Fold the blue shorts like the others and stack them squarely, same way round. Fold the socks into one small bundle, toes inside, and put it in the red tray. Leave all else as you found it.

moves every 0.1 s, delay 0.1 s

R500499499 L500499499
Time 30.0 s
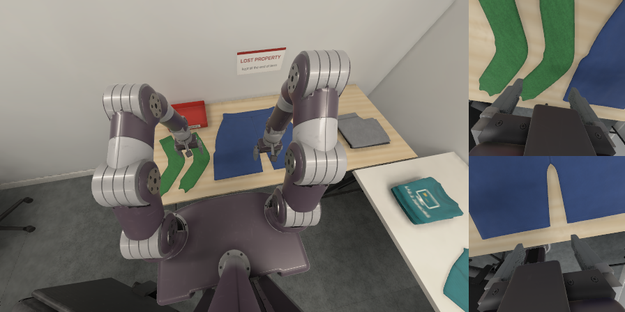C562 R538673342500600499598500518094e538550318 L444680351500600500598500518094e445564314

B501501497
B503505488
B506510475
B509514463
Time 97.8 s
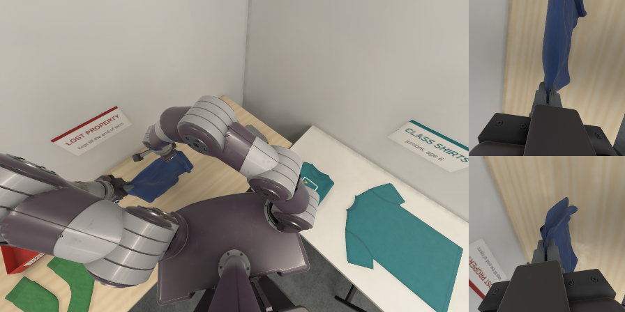C562 R426658335477594525564534432008e488560297 L391658301496591542564534431008e430549261

hold
hold
hold
hold
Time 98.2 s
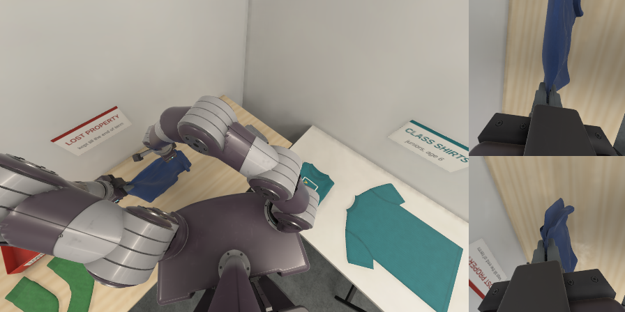C562 R426658335477594525564534432008e488560297 L392658301496591542564534431008e430548261

hold
hold
hold
hold
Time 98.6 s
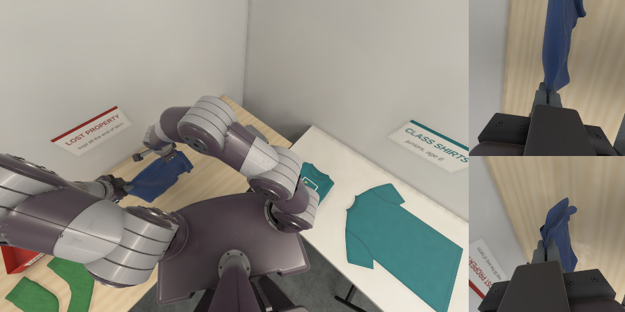C562 R426658335477594525564534432008e488560297 L392658301496591542564534431008e430548261

hold
hold
hold
hold
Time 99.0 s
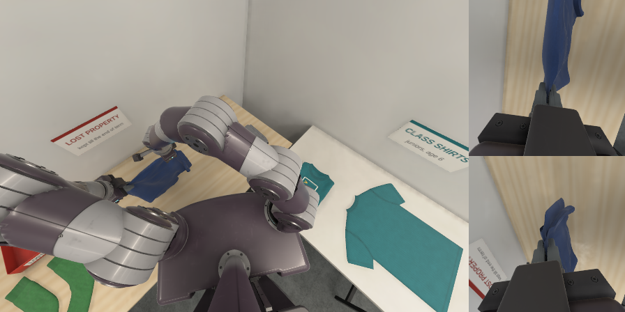C562 R426658335477594525564534432008e488560297 L392658301496591542564534431008e430548261

hold
hold
hold
hold
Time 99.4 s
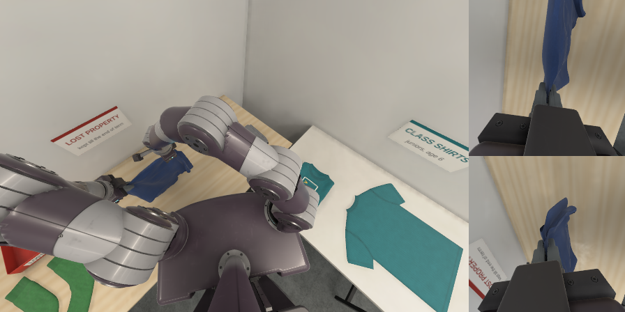C562 R426658335477594525564534432008e488560297 L392658301496591542564534431008e430548261

hold
hold
hold
hold
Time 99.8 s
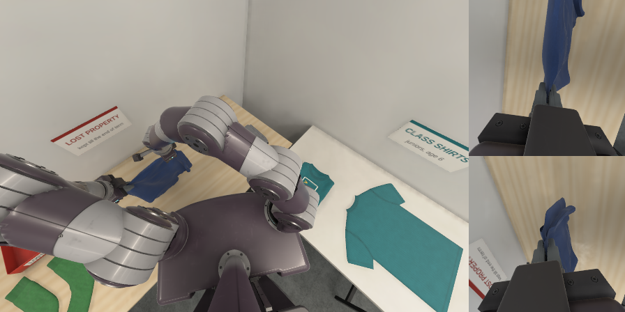C562 R426658335477594525564534432008e488560297 L392658301496591542564534431008e430548261

hold
hold
hold
hold
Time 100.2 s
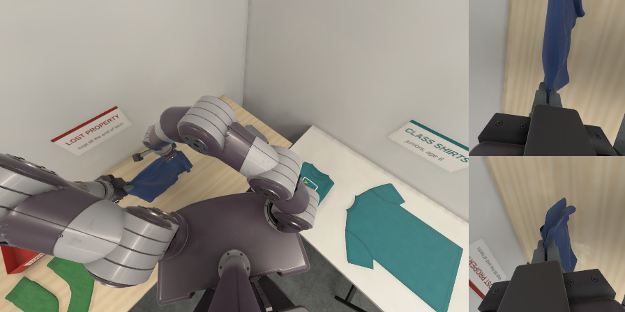C562 R426658335477594525564534432008e488560297 L392658301496591542564534431008e430548261

hold
hold
hold
hold
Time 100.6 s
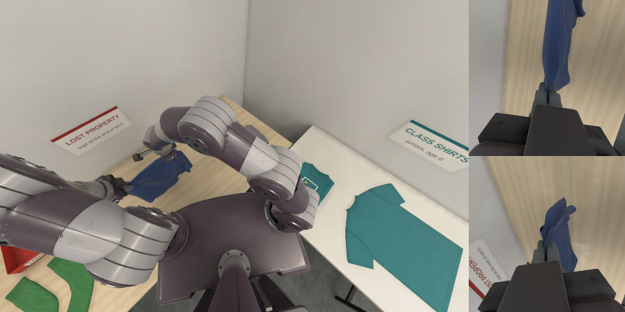C562 R426658335477594525564534432008e488560297 L392658301496591542564534431008e430548261

hold
hold
hold
hold
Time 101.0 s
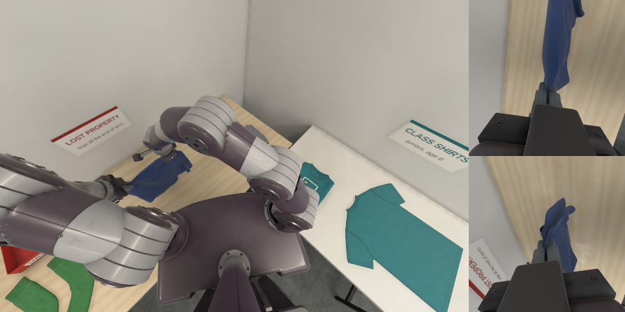C562 R426658335477594525564534432008e488560297 L392658301496591542564534431008e430548261

hold
hold
hold
hold
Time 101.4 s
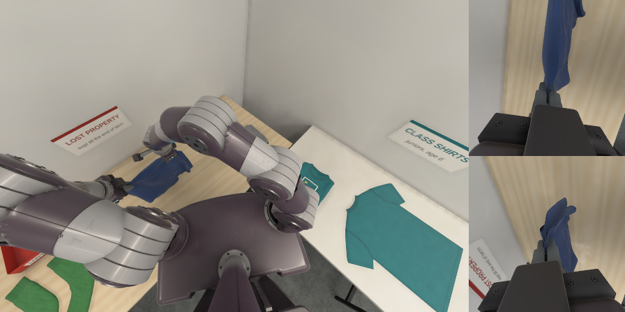C562 R426658335477594525564534432008e488560297 L392658301496591542564534431008e430548261

hold
hold
hold
hold
hold
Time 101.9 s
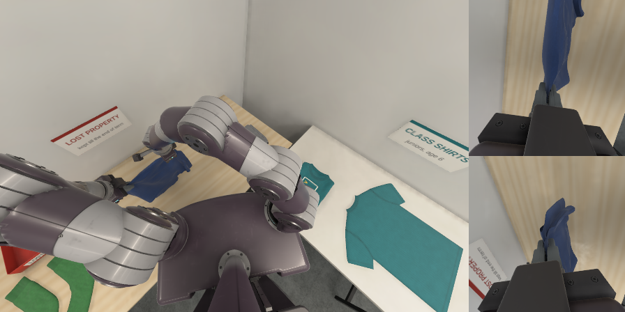C562 R426658335477594525564534432008e488560297 L392658301496591542564534431008e430548261

hold
hold
hold
R500498507e500502500 L498497506e494497504
R498497514 L497496514
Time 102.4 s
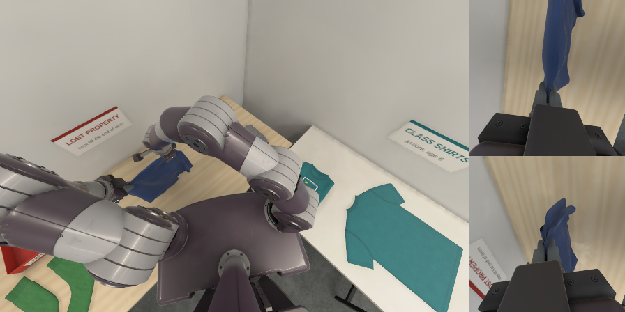C562 R426658335477594525564534432008e488560297 L391658301496591542564534431008e430548262

R498497519 L496497518500500500500
R498497521500500500500 L496496519
R498497521 L497496520
R499497522500500500500 L498495521
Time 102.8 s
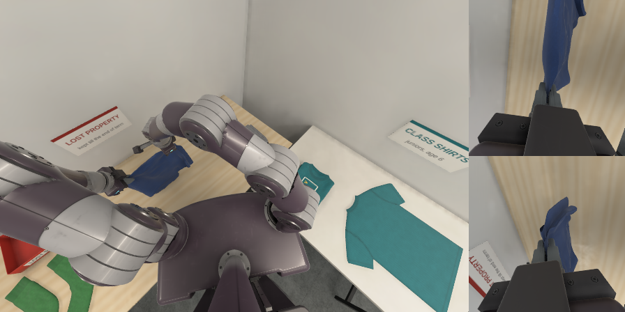C562 R424657343477594524565534432008e488562300 L390657309497591541564533431008e427548265

R500496523 L499495522500500500500
R501497524 L500496523
R502497525 L501496524
R504497525 L502496524
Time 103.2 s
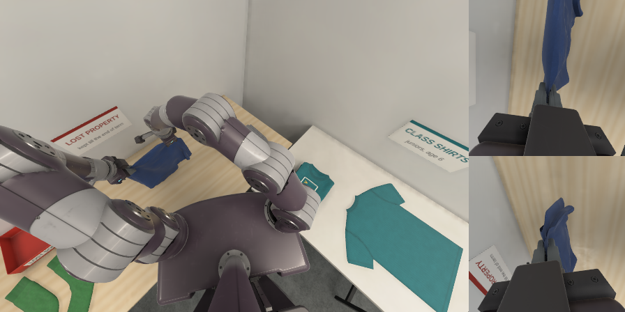C562 R424656353477594524565533431008e487566306 L390656319497591540564533431008e425548270

R507497524 L505497523
R508498524 L507497523
R510499526502500501500 L509497525502500502500
R512499527503500502500 L510498526503500502500
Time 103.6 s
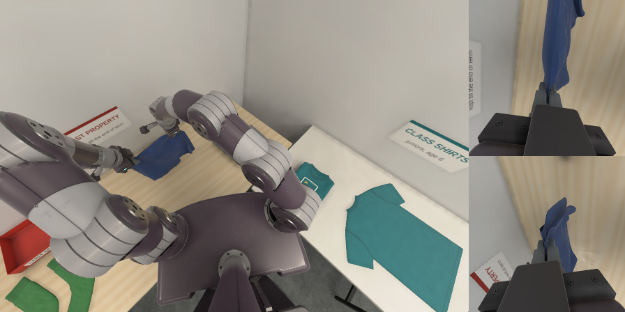C562 R426655364477594524565533431008e488569311 L392656330497591541564533431008e425548276

R514498529503501502500 L512498527503500502500
R516498530503501502500 L514498528503500503500
R517499531503500502500 L516498530503500503500
R519499532503500503500 L517498530503500502500
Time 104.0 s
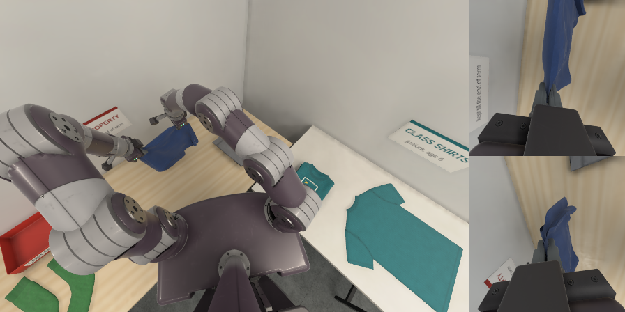C562 R431655376474593527563537432008e491570317 L397656342494590544563538432008e427550281

R520498533504500503500 L519498531503500503500
R522498532504500502500 L520498531503500503500
R524498531503500502500 L521498530504500503500
R524499531503501503500 L523498529504500502500
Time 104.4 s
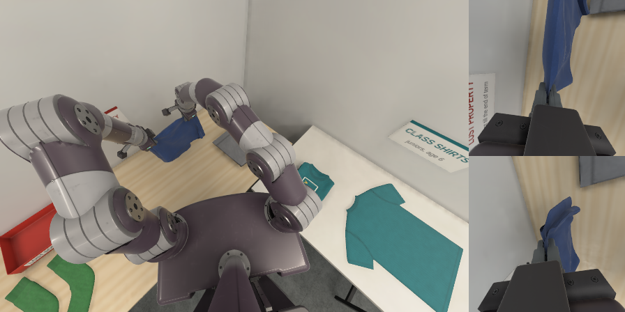C562 R440655390471591530562542434008e496572323 L406656356491588547562542434008e430551288

R525499529504501503500 L524498527503500503500
R527498528504500503500 L524498526503500503500
R527498527505500504500 L525497525505500504500
R527498527506501504500 L526497525506500505500
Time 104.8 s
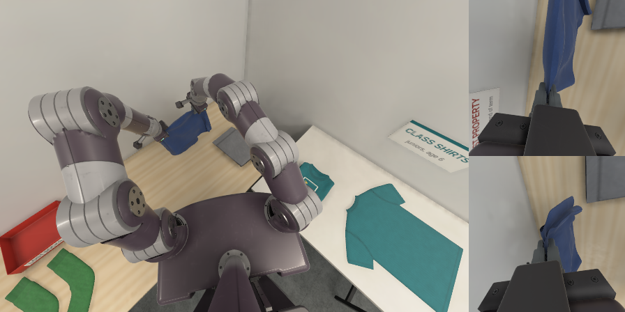C562 R450656402467588534560547436008e502574329 L416656368487585551560547436008e435553295

R528497526506501504500 L526497524505500505500
R528497526506500505500 L526498524505500504500
R527498527506500505500 L525499524506500505500
R527498526506501505500 L524498524506500505500e516513512
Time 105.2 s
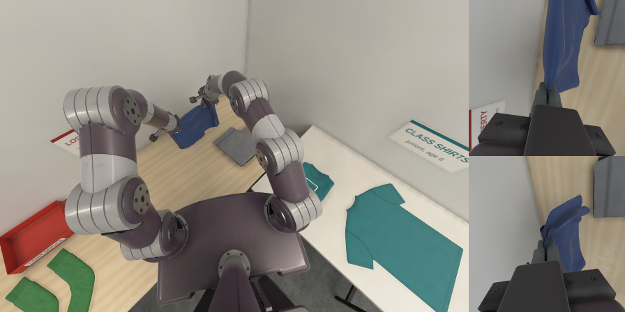C562 R461655413461583540557556440008e509575333 L427655379482580557557556440008e442556301

R526498525506501504500e516509511 L524498523505500504500e516513510
R525498524506500504500e516509511 L524499521505500505500e516513511
R525498523506500505500e516510512 L523499520505500505500e516512513
R524498523505501505500 L522499520505500504500e515512513
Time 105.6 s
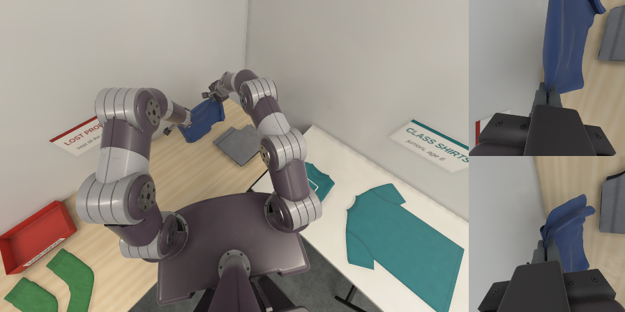C562 R471655423456577546553564444008e516577337 L437655389476574562552564444008e449560305

R523498522505501504500 L520499518504500504500e514511513
R522499520505500503500 L519500517504500504500
R521499518505501503500 L519500516504500504500
R521499517505501503500 L518501514504500503500
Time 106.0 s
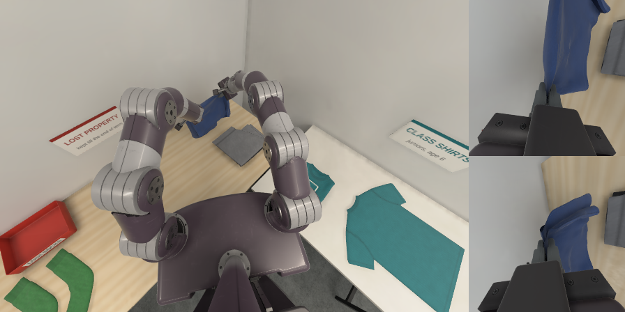C562 R480655432452572550549569448008e522582341 L446655398473569567549570448008e455564310

R520499515505501503500 L517501512504500503500
R519500514504501503500 L517501511503500503500
R519500513504501503500 L516501510503500503500
R518501512504500503500 L515502509503500503500
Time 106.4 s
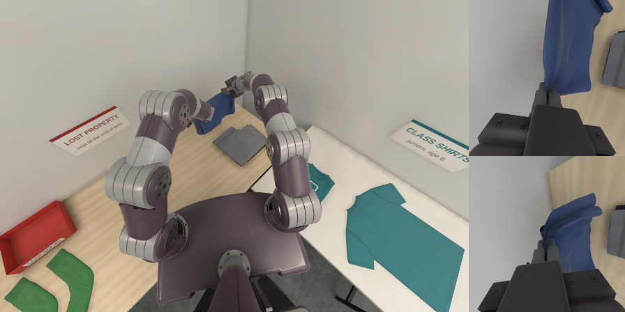C562 R488655438449567553546574451008e527587344 L454655404470565570546574451008e460569314

R517500512504500502500 L514502509503500503500
R515500511503501502500 L513502508503500503500
R514500509503501502500 L512501506503500502500
R513500507503501502500 L510501505502500502500
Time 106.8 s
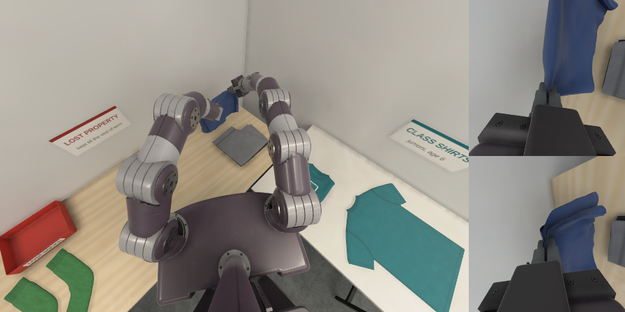C562 R494657443447564555543577453008e531593346 L460657409468561572543577454008e465574317

R508498505 L506501502
R503498502 L501500499
R501497500502500500500
hold
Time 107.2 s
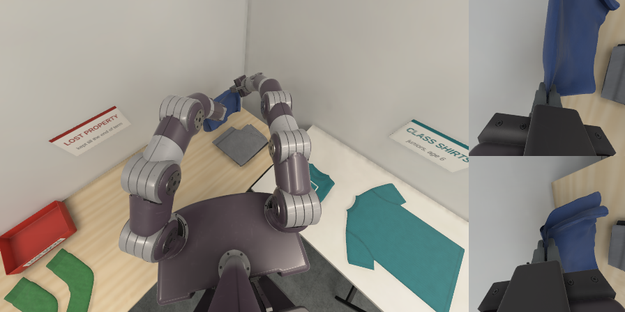C562 R497657444446562557542578454008e533595347 L463657410467560573542578454008e467576318

hold
hold
hold
hold
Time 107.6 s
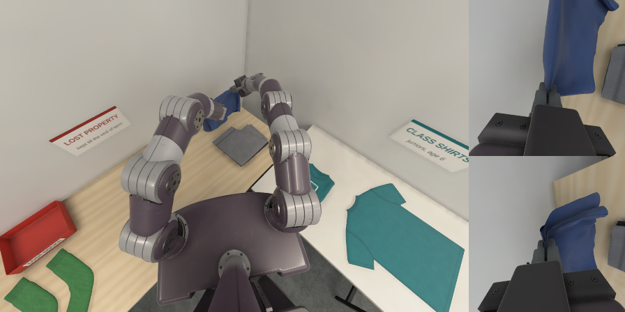C562 R497657444446562557543579455008e534595347 L463657410467560573542578454008e467576318

hold
hold
hold
hold
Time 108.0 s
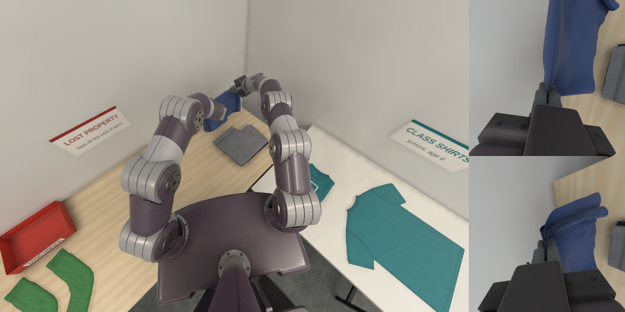C562 R497657444446562557543579455008e534595347 L463657410467560573542578454008e467576318

hold
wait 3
R500502500 L498504497
R501506500 L498508497
R501509499 L499511496
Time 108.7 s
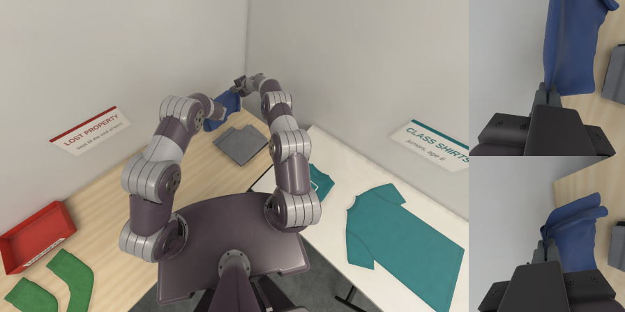C562 R497658444446562557543579455008e534596347 L463657410467560573542578454008e467576318

R502510499 L499512496
R503511498 L500513495
R503512498 L500514495
R504513497501501500500 L501514494
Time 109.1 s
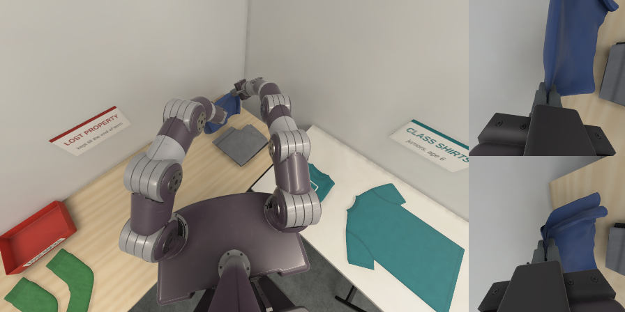C562 R497663444446562557543578455008e534599347 L464663410467560573542578454008e468580319

R505514496 L502515493
R506514495 L503517492
R507515494 L504518491
R509515493 L506517490
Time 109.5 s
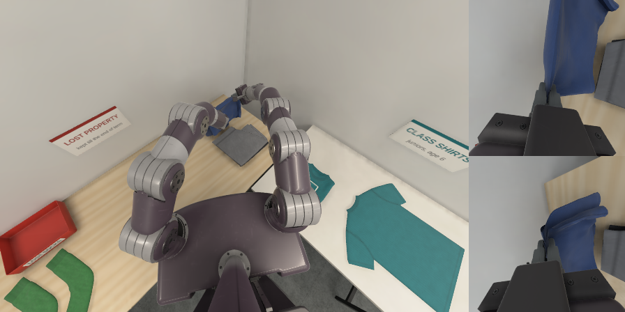C562 R499670442446562557542578455008e535602347 L465670408467560573542578454008e469584320

R510515492 L507516488
R511513490 L508514486
R513510488 L510512485
R515508486 L512511483
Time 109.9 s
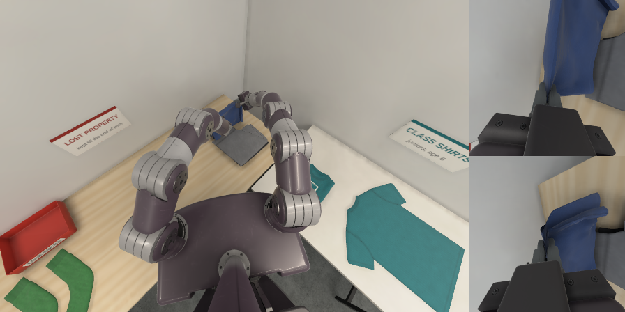C562 R502677438446562557542579455008e537605346 L469676404467560573542579455008e472589320

R516507486 L513510482
R515507486 L512509482
R515506487 L512508483
R514505488 L511508484
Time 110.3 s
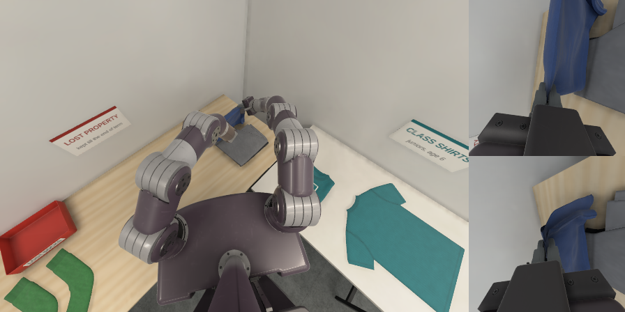C562 R508681432446562557542579455008e540604343 L475681399467560573542578455008e477590318

R513504488 L510507484
R513504488500501499500 L510506484
R513503489 L509506485
R512503490 L508505486
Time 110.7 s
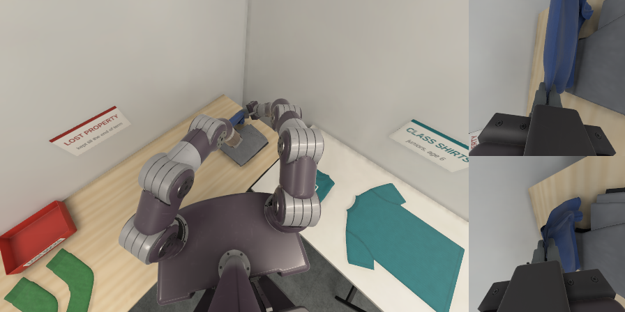C562 R514684427446562557542578455008e543603340 L481683393467560573542578455008e481592316

R511502491 L508504487
R510501492 L507504487
R509500492 L506503488499500499500
R509500493 L505503489
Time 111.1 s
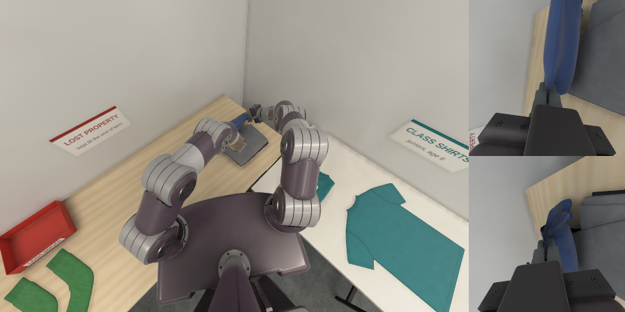C562 R518686422446563556543578454008e545602338 L485685389467560573542578454008e484592314

R508500494 L504502489
L502501492
hold
hold
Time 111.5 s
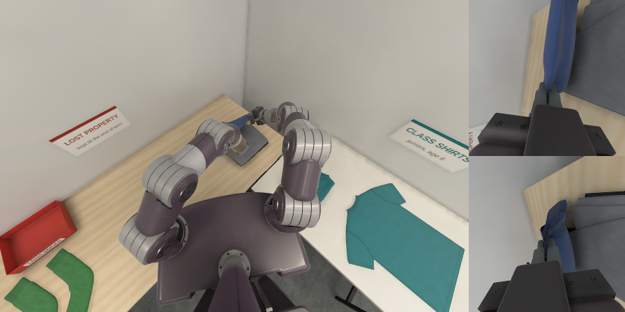C562 R521686420446563556543578454008e547602337 L488686386468561573543578454008e486592313

hold
hold
hold
R504500498 L500503494
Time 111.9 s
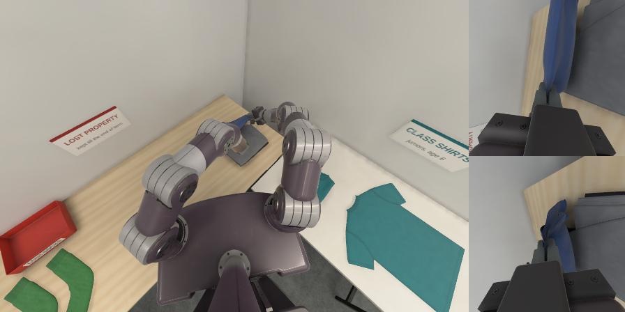C562 R521686420446563556543578454008e547602337 L488686386468561573543577454008e486592313

R506503496 L502506492
R507505495 L503507490
R507506494 L504508489500499501500
R508506494 L504509489
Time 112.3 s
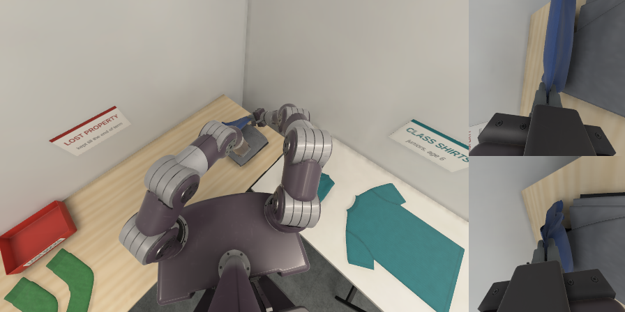C562 R523689418446563556543578454008e548603337 L489688384468561573543578454008e487593312

R509507494 L505509489501500501500
R509508493 L505511487
R510509492 L506511487
R510509492 L506511487
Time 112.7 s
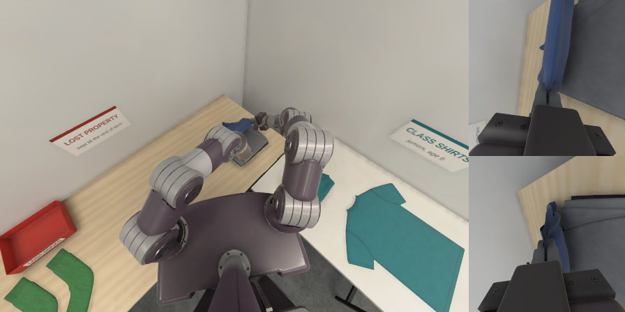C562 R526693414446563556543578454008e550605336 L493693380468560573542578455008e491597311

R510509492 L506512486
R511510491502501500500 L506513486
R511510491 L507513486
R511510492 L507513486500500501500
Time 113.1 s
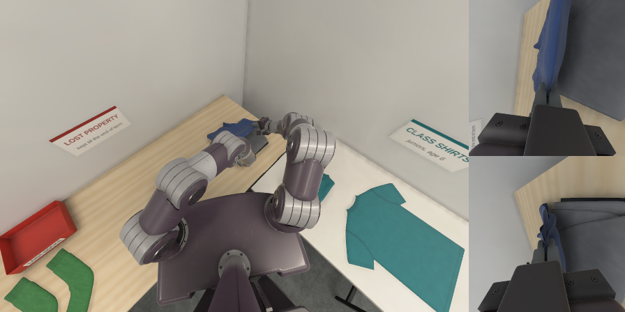C562 R530698410446562557542578455008e552608334 L497698376467560573542578455008e494601309

R511510492 L507513486501500501500
R511511492502501501500 L507513486
R511510492 L507513486500499501500
R511510492 L506513486
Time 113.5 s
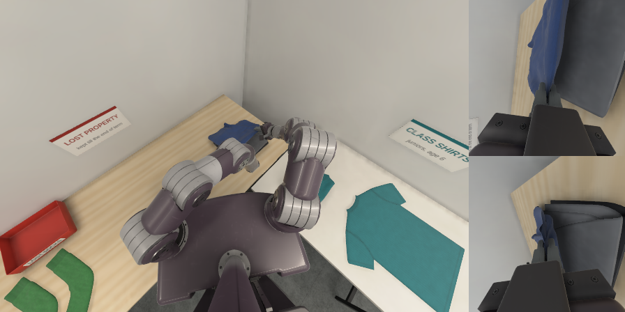C562 R534704406445561557541579455008e555612333 L501703372467559574542579455008e498607307

R511509493 L506512487501500501500
R510509493502501500500 L506512487
R510509493 L505511488500500501500
R509508494 L505511488
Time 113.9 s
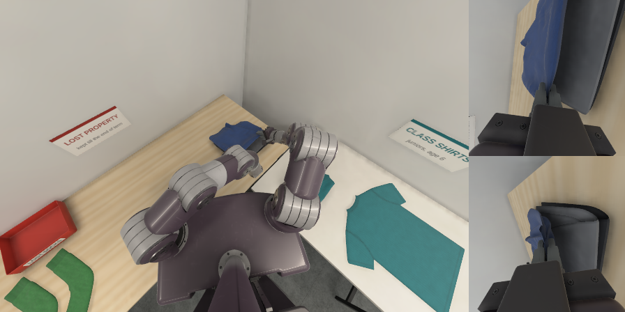C562 R538709402445560557541580456008e558616331 L505708368466558574541580456008e501613304

R509507495502501500500 L504510489
R509507495 L504510489500500501500
R508507495 L503509490
R507505497501501500500 L502508491
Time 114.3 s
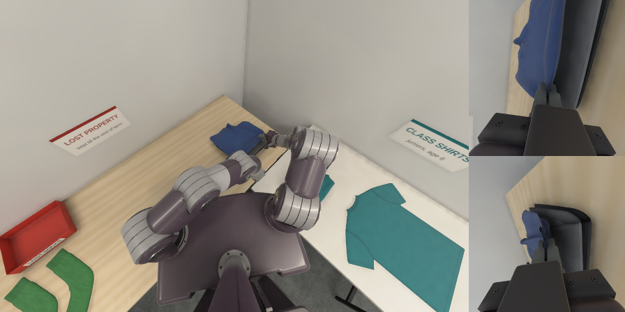C562 R541713399444559558541580457008e560620330 L508712365466557575540581457008e503617302

R506504498 L502507491501500501500
R505501499 L500504493
hold
hold
